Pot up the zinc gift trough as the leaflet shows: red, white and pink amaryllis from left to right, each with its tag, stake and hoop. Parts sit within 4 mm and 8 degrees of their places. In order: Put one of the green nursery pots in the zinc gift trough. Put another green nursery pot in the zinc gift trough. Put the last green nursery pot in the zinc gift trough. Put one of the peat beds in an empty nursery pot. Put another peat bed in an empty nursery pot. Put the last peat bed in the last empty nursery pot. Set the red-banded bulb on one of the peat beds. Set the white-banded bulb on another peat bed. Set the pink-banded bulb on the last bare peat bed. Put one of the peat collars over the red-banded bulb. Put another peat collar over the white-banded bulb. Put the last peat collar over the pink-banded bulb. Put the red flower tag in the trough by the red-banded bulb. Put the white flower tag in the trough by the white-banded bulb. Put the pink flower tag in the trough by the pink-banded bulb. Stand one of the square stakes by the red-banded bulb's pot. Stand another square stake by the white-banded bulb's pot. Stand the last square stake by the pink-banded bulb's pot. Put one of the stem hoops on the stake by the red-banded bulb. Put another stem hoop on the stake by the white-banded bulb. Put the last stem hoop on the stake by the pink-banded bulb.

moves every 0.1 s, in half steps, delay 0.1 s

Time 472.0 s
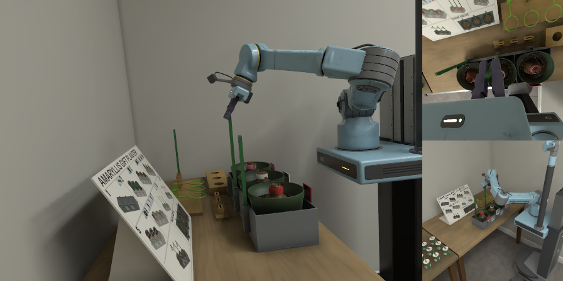C508 R515515471450587495492501600008e608491433

R500520500
R500518500
R500512500
hold
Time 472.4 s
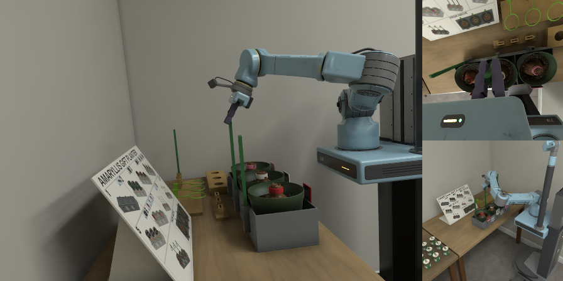C508 R515519471450587496492500600008e608494432

hold
hold
R500508500
R500518500
R500536500
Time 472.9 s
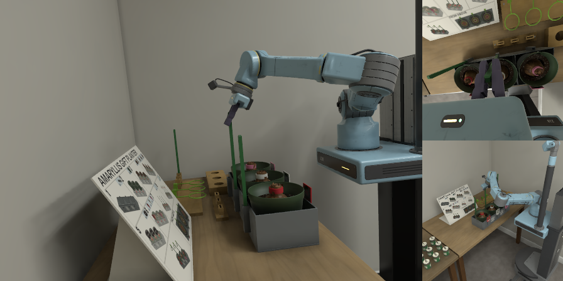C508 R515521471450587495492501600008e607495432

R500550500501500499500
R500552500
R500546500e499536496
R503534500e496532499
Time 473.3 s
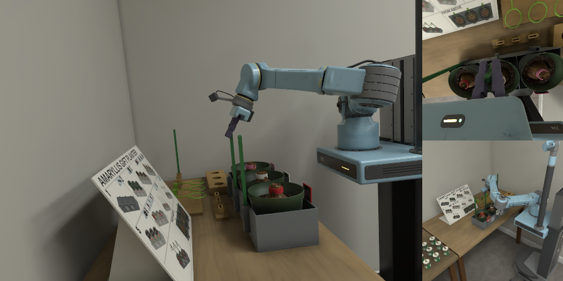C508 R515532471451587496492500600008e607503430

R500522500500500497514
R500510500
R501504501500500500500
hold
